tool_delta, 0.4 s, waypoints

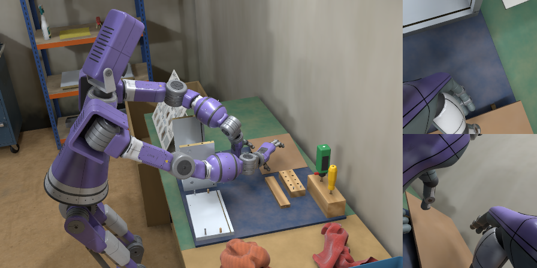R 244 1092 1700, 48 75 46, 42 -66 63, 96, tips 15 -8 123, 21 106 124, 4 106 125, -12 107 121. L 150 1099 1777, 75 49 45, 51 -86 8, 24, tips 15 -27 124, 21 -66 125, 4 -66 125, -12 -67 122. Base. Camera 1999, -3 49 87, 100 6 0

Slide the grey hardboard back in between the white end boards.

R502499501500500499499t502500500i500500500m500500500r500500500 L499505522500500500499t500500500i500501500m500501499r500499500 B500500500
